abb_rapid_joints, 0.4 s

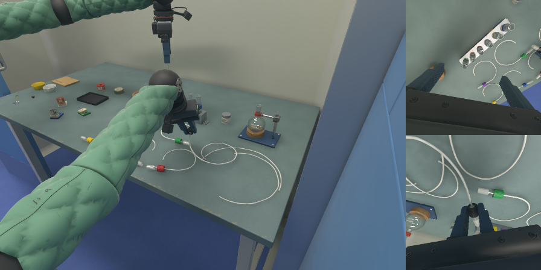R joints 76 11 -81 85 -116 71 -9, 854 224 67, 29 33 -90, -95 18 -24, 19. L joints 97 64 -87 96 94 -98 33, 788 479 246, 0 0 -100, 0 -100 0, 110. Torso joints 603. Camera 840 -435 495, 7 82 -56, 100 -9 -1
T_ROB_R: MoveAbsJ [75.8,11.2,-80.6,84.9,-115.6,70.6,-8.7], vmax, fine, tool0;
T_ROB_R: g_MoveTo 18.8;
T_ROB_L: MoveAbsJ [96.7,63.7,-86.9,96.2,93.5,-98.3,32.9], vmax, fine, tool0;
T_ROB_L: g_MoveTo 110.0;
Set_torso [603.2];

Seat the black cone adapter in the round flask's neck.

T_ROB_R: MoveAbsJ [77.0,12.2,-79.9,90.0,-111.2,73.6,-11.4], vmax, fine, tool0;
T_ROB_R: g_MoveTo 0.2;
T_ROB_L: MoveAbsJ [96.6,63.7,-86.9,96.2,93.5,-98.3,32.8], vmax, fine, tool0;
